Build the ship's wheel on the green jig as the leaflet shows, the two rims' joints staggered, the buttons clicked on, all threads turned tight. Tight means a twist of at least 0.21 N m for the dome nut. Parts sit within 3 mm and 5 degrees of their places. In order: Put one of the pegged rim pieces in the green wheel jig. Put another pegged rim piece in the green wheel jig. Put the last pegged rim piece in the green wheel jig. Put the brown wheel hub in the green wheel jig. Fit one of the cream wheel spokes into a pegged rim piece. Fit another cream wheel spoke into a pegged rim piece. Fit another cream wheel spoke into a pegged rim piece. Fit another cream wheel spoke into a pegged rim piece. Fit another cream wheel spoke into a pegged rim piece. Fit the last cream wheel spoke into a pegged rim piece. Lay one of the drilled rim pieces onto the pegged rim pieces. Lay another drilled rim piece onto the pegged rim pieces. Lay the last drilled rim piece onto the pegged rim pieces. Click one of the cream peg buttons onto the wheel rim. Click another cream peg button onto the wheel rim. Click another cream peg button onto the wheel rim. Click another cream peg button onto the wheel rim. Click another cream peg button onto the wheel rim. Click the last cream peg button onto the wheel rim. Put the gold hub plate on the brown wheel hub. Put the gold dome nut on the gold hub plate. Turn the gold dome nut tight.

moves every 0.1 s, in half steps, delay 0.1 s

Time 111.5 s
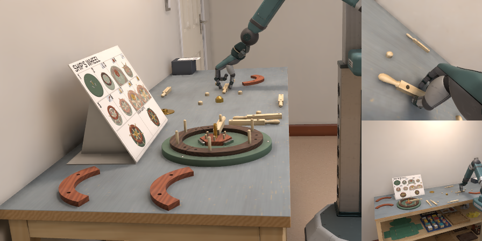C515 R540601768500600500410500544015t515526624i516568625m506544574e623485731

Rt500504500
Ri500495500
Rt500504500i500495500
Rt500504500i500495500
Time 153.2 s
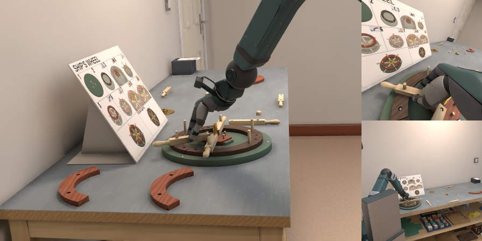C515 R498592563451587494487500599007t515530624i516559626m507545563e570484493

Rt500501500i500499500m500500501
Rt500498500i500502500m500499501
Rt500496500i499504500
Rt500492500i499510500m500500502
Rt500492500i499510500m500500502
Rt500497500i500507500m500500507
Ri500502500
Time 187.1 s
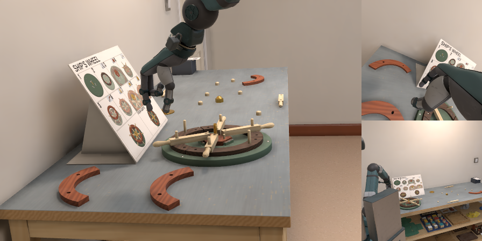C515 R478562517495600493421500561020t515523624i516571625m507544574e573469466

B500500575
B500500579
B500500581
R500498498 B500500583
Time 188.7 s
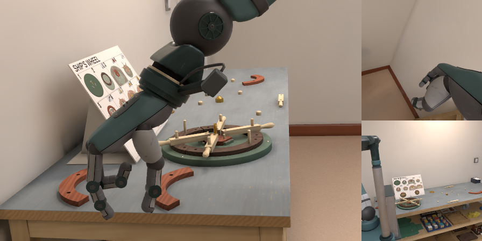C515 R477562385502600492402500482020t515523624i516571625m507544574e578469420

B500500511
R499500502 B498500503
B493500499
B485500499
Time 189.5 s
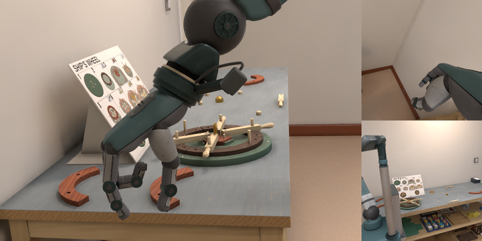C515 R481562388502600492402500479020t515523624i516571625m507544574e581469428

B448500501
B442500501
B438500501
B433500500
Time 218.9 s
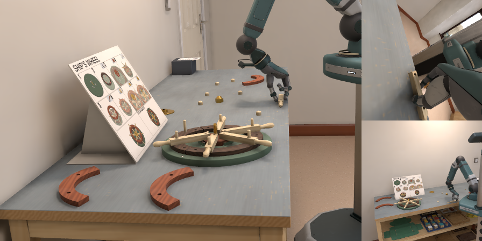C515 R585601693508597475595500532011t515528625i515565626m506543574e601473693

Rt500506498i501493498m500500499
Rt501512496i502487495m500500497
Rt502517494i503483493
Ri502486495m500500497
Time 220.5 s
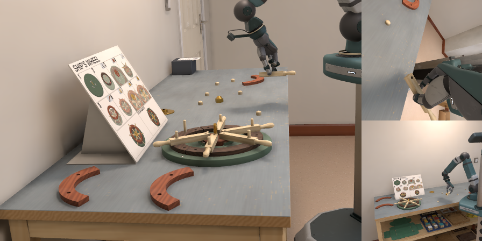C515 R573574677510589456566528570005t515532624i516560625m507544564e620462687

R454500448478446518500
R454500448478444518500
R451500446480444518500
R451502446482444517500
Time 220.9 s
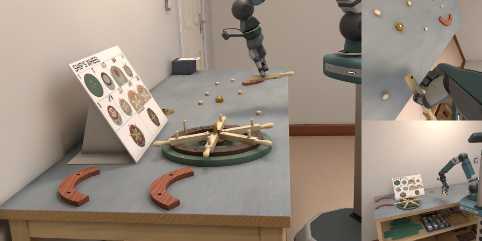C515 R564574664519582447529547583006t515532624i516560625m507545562e618463684

R451502444482444517500
R451500444484442518500
R452498442484442518500
R452500440486442520500
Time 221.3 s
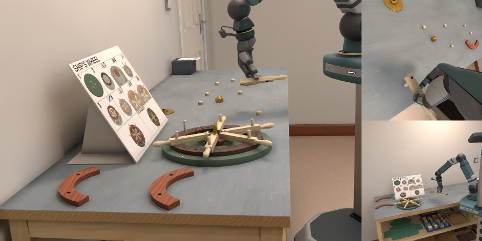C515 R554574652532578447487559580006t515532624i516560625m507545562e614465680

R452500440488444519500
R452500440488444519500
R452498440491442521500
R451498436491442521500
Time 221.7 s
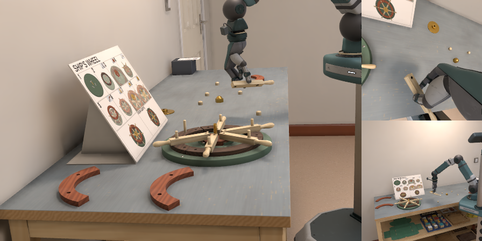C515 R545574639543579456449561560006t515532624i516560625m507545562e610468675

R453498436493444522500
R455500435495444522500
R455498435496442524500t503515495
R454498433498442525500
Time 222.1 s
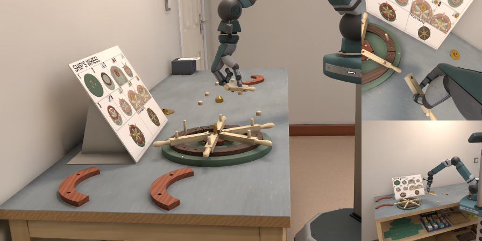C515 R535574626546584472420553529006t515532624i516560625m507545562e606473670

R454498433498444525500
R456500433501444527500
R457500435501444527500
R459498434503446528500
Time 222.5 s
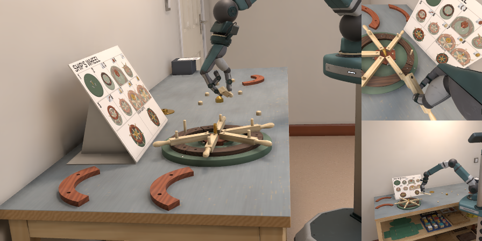C515 R525574613538592490408538491006t516532624i516560625m507545562e602479663

R459498434503446530500
R458498432506446532500
R458500432506448532500
R458500432508448533500
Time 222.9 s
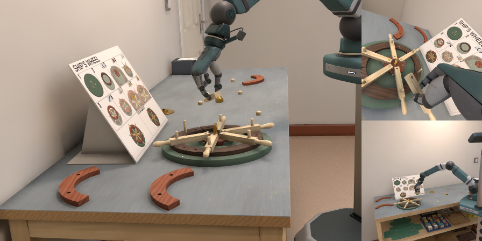C515 R515574600520598505413520455006t516532624i516560625m507545562e598485657

R459500434509450535500
R459500434509450537500
R465510443510458531500
R475526459508472523500
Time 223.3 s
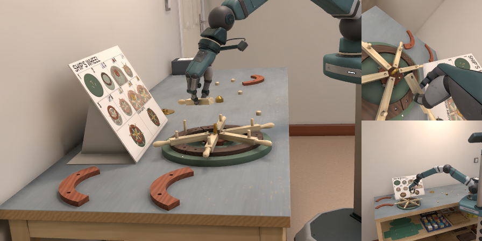C515 R504574584488598514436503424006t516532624i516560625m507545562e594496649

R486534477503484514500
R496528491
R500520498
R500512500
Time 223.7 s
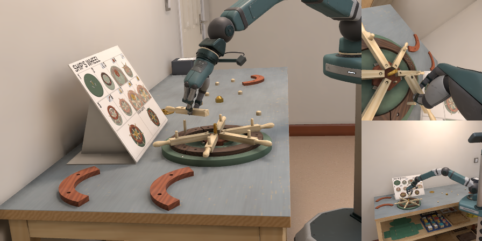C515 R501580580479596515444501417006t516532624i516560625m507545562e593500648

R500506502
hold
hold
hold
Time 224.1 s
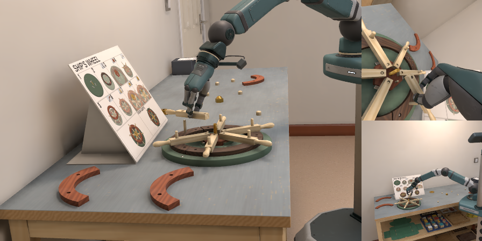C515 R501581580479597515443500418006t516532624i516560625m507545562e593500647

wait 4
R506502499502496501500
R510506498505492503500
R506514499
R502518500
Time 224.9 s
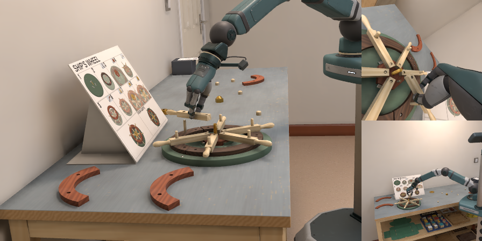C515 R502582580477596516446502416006t516532624i516560625m507545562e593500647

R500518500
R500512500
R500508500
R500506500
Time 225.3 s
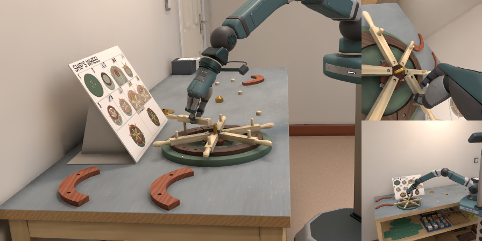C515 R502586580477596516446502416006t516532624i516560625m507545562e593501647

hold
hold
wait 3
R500504502500500502500
R500510502
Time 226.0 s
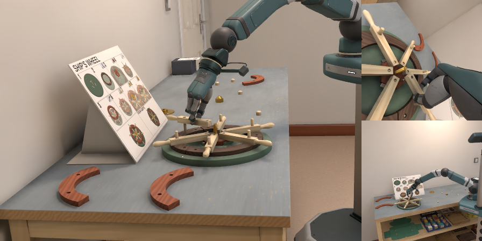C515 R502586580477596516446501416006t516532624i516560625m507545562e592502647

R500514502
R500518500500500500500
R500514500
R500510500
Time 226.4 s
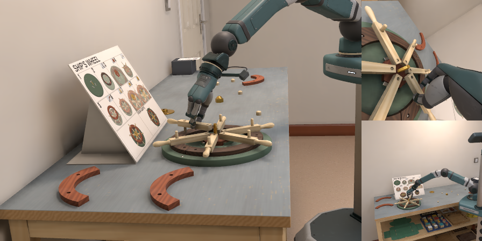C515 R502590580476596516447501415006t516532624i516560625m507545562e592503646

R500506500
R500506500
hold
hold
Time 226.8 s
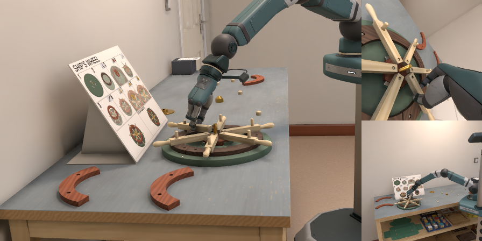C515 R502591580476596516447501415006t516532624i516560625m507545562e592503646

hold
R500504502
R500510502500500502500
R500512500
R500512500
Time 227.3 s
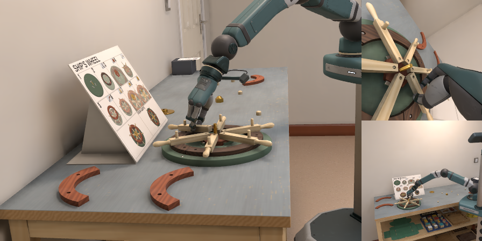C515 R502591580476596516447501415005t516532624i516560625m507545562e592504646

R498506500
R500502502
R500500500
hold
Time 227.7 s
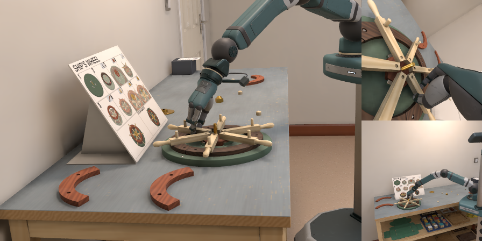C515 R502593580476596516447501415006t516532624i516560625m507545562e591504646

R500500500500500500500
hold
Rt502511497i502490497
Rt501504499i501496499
Rt500499500i500501500
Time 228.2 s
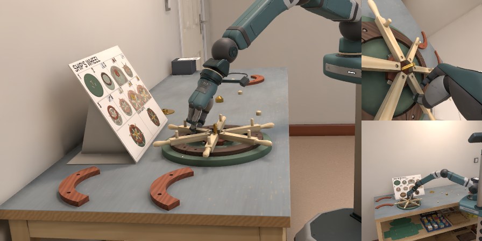C515 R502593580476596516447501415006t516532624i516560625m507545562e591505646

Rt500497500i500503500
Rt500495500i500505500
Rt499493500i499508500m500499505
Rt499495500m500499506
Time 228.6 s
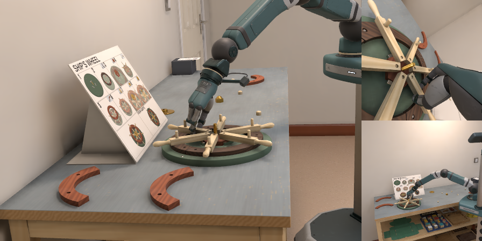C515 R502593580476596516447501415010t516529624i516563625m507545562e591505646

Rm500500506
R500496500m499500506
R500482500m499500506
R500462500m500499504
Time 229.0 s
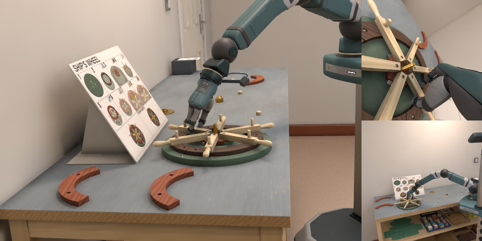C515 R502593580476596516447501415018t515524624i515570625m507544569e591504646

R500438500m500500502
R500424500m500500502
R500424500
R500434502
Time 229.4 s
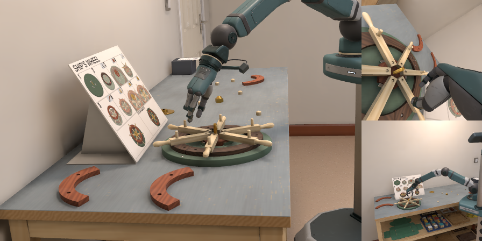C515 R502580580476596516447500415018t515524624i515570625m506543574e594498648

R500460502
hold
hold
hold
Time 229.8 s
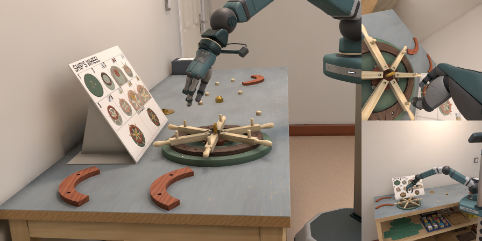C515 R502573580476596516447501415018t515524624i515570625m506543574e595496649

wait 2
Rt500496501i501505501m500500504
Rt500485502i500517502m499505522
Rt500474502i506528501m498528544
Rt500471499i507527499m499551545
Rt500478497i508518497m501557528
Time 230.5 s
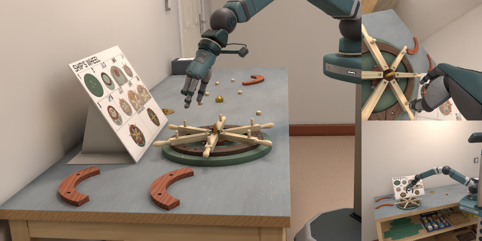C515 R502573580476596516447501415043t515510626i516587627m505548598e595496649

Rt500488497i504509498m502534508
Rm502518499
Rm501507499
R501500506t500506501i500493501m500495500
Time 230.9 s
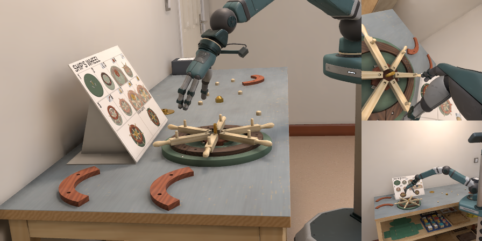C515 R502573580476596516447501415096t515489623i523605625m506601626e595496649

R519500543500506498500t500511501i500485501m500488500
R539500581498510499500t500515501i500486501
R552498600498514499500t500512500i501489500m500489500
R553500602497514497500t500512500i500489500m500488500
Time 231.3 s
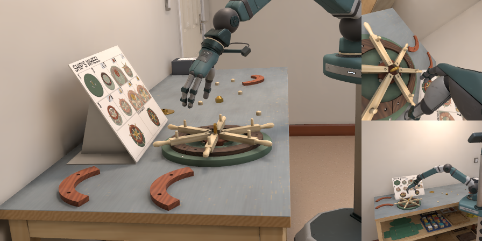C515 R506573588477596516444500417080t515499624i523592626m506594625e598488653

R550504601497516497500t500512500i500489500m500488500
R550502601499516496500t500503500i500500499m500499500
R550500601499516494500t500508500i500498500m500498500
R548502601499516496500t500503500i500497500m500496500
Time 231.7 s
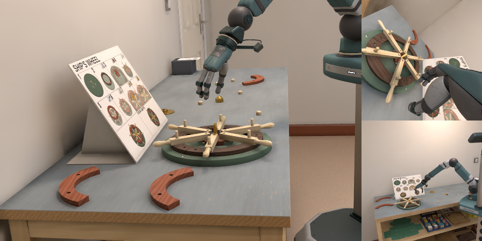C515 R517573609480597516435499424055t515512625i524581625m506582625e607474664

R548502601497518497500m500495500
R549500603497520497500t500502500i500498500m500498500
R549502603497520497500t501510499i500495500m500496499
R547502604499520496500t500502500i500498500m500498500
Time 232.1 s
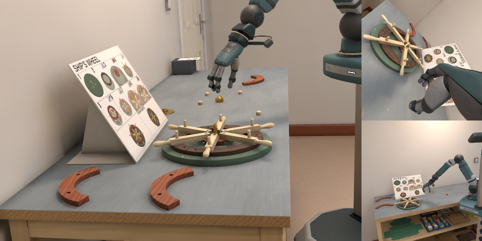C515 R528573630484597516426499433050t515515625i524579625m506579626e616465674

R539502606499522496500t500498500i501500500m500499500
R532502610497526497500i500502500
R518502613497530497500m500501500
R507502616497532497500t500499500
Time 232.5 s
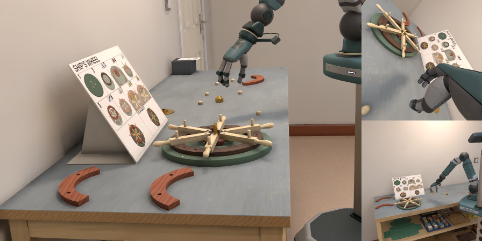C515 R538574652488598515416498446047t515516624i524578625m506578625e625460683

R505502618497532497500
R511500619498532499500
R519500617498532499500
R525500615498534499500
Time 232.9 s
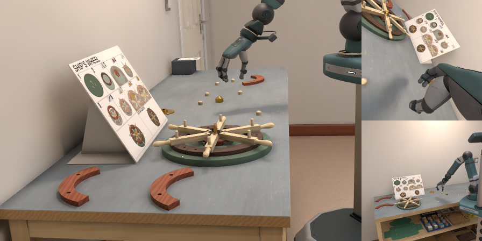C515 R540574675494599514406499467048t515515624i524578625m506578625e630458689

R533502615498534499500
R539502614498534499500
R543500613498534499500
R545500612498534500500
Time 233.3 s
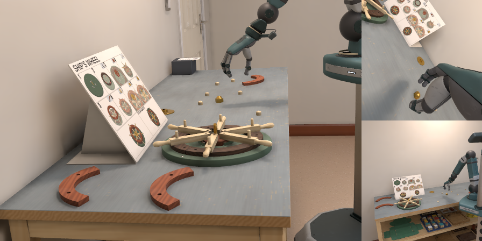C515 R548575697498599512400499490048t515515624i524578625m506578625e635456693

R547500612498536500500
R549502611498536499500
R549502611498536499500
R549502611498538500500
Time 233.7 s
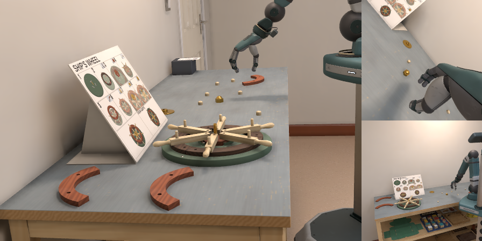C515 R557575719500599510401499516048t515515624i524578625m506578625e641456696

R551500611498538500500
R553500612498538500500
R555500612498538500500
R557500609498538500500
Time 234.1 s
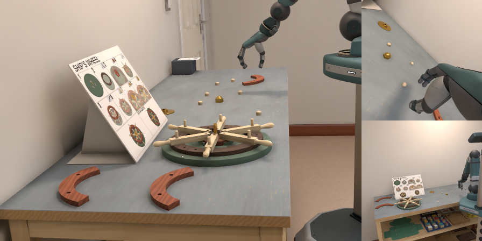C515 R568575740502600507409499542048t515515624i524578625m506578625e643455698

R557500609498536500500
R559502609498536500500
R560502608498536500500
R562500608500534502500
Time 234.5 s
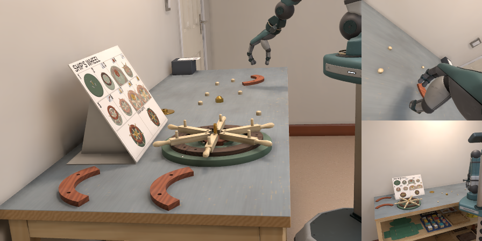C515 R579576761503600504424500565048t515515624i524578625m506578625e642456703

R566500605500534502500
R570500604499534502500
R573502599499534502500
R578502596499532502500
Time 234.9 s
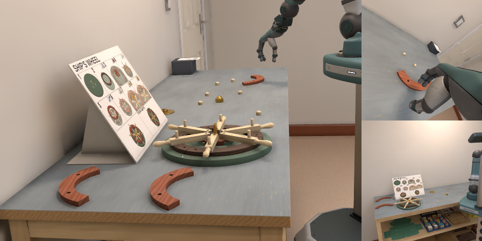C515 R591576781502600502442500582048t515515624i524578625m506578625e642457710

R581500593499532502500
R580500581499530502500
R565500529500520502500
R545500474
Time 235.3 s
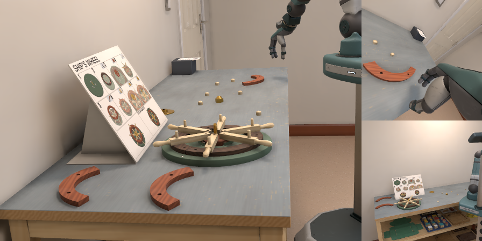C515 R608576800500600499465500594048t515515624i524578625m506578625e644459717

R524498465
R511500487
hold
hold
